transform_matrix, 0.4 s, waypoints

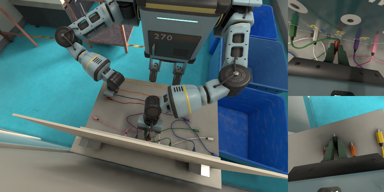R 346 -350 15, -2 -48 -88, -100 4 1, 12. L 575 -39 72, 47 -1 -88, -1 -100 0, 13. Base. Camera 675 -15 765, -42 -12 -90, -21 98 -3
right matrix: -0.029 -0.999 -0.024 0.346 -0.878 0.037 -0.477 -0.350 0.478 0.007 -0.879 0.015; gripper: 0.012
left matrix: 0.883 -0.015 0.469 0.575 -0.011 -1.000 -0.009 -0.039 0.470 0.003 -0.883 0.072; gripper: 0.013
base: 0.000 0.000 0.000

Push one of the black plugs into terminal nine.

right matrix: -0.028 -0.999 -0.024 0.346 -0.879 0.036 -0.475 -0.351 0.475 0.007 -0.880 0.012; gripper: 0.000
left matrix: 0.885 -0.013 0.466 0.566 -0.011 -1.000 -0.007 -0.039 0.466 0.001 -0.885 0.073; gripper: 0.000
